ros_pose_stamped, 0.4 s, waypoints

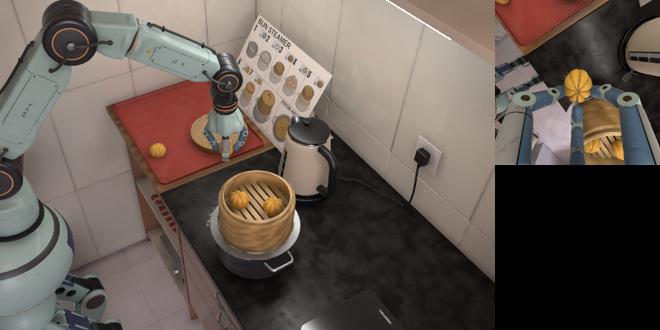R 506 -117 215, 0 4 -100, 52 -86 -4, 34, tips 0 -28 146, 24 15 146, -16 9 143. Base. Camera 38 -1018 1159, 36 61 -70, 86 -51 0
pose: {position: {x: 0.5055, y: -0.1169, z: 0.2151}, orientation: {x: -0.963, y: -0.268, z: -0.007, w: 0.021}}
gripper: {position: 0.0342}
thumb: {thumb_x: 0.0000, thumb_y: -0.0280, thumb_z: 0.1459}
index: {index_x: 0.0244, index_y: 0.0146, index_z: 0.1460}
middle: {middle_x: -0.0164, middle_y: 0.0093, middle_z: 0.1431}
base: {forward: 0.0000, left: 0.0000, turn_left: 0.000}

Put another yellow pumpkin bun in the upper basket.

pose: {position: {x: 0.5121, y: -0.2631, z: 0.2631}, orientation: {x: -0.990, y: -0.142, z: -0.018, w: 0.012}}
gripper: {position: 0.0199}
thumb: {thumb_x: 0.0000, thumb_y: -0.0207, thumb_z: 0.1435}
index: {index_x: 0.0177, index_y: 0.0056, index_z: 0.1428}
middle: {middle_x: -0.0163, middle_y: 0.0092, middle_z: 0.1432}
base: {forward: -0.0001, left: -0.0001, turn_left: 0.000}
